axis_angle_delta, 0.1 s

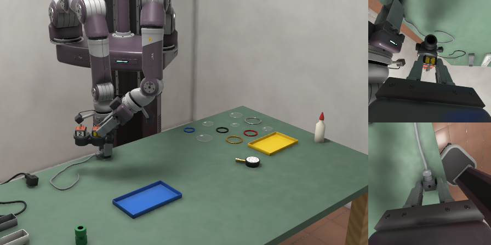R 332 65 29, 0 -1 -100, -71 -71 1, 38. L 451 108 166, 18 -71 -68, 97 26 -1, 33. Camera 1934 742 877, -89 -22 -39, -24 97 1

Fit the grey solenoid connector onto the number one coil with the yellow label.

right position: 0.0 0.0 -0.3; rotation: 0.64 -0.73 -0.23 0.2
left position: 0.0 0.0 0.1; rotation: -0.97 -0.23 -0.01 0.3; gripper: 2.3
